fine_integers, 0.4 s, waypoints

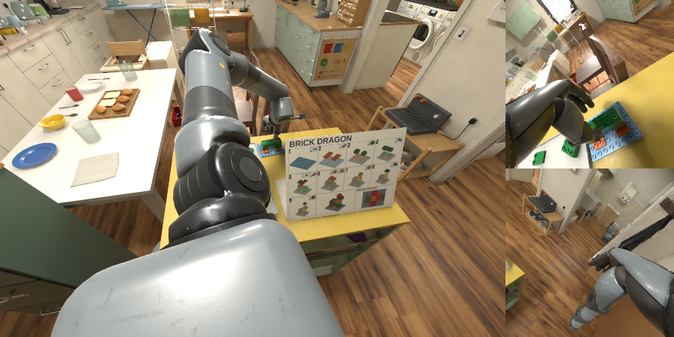R 617 -34 1320, 0 0 -100, 100 0 0, 96, tips 17 -13 122, 29 106 123, 6 107 125, -18 107 121. L 392 704 948, 1 1 -100, -3 -100 -1, 43, tips 17 -16 123, 26 -76 125, 6 -76 124, -13 -42 61. Base. Head 71 49. Camera 76 74 1510, 21 62 -75, 95 -33 0
61731,-3397,131988,22195,22201,8,9600,1686,-1272,12193,2906,10600,12348,560,10704,12460,-1797,10683,12107,39167,70448,94816,-31299,548,-118,4290,1677,-1633,12350,2617,-7589,12497,560,-7555,12421,-1337,-4179,6087,0,0,0,12381,8538

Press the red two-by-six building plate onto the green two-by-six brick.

61638,-3373,132063,22214,22224,-4,9600,1682,-1267,12194,2905,10593,12350,560,10697,12462,-1797,10676,12109,39167,70448,95816,-31419,590,30,4253,1689,-1678,12349,2642,-7552,12496,560,-7613,12417,-1336,-4073,6588,19,2,7,12377,8540
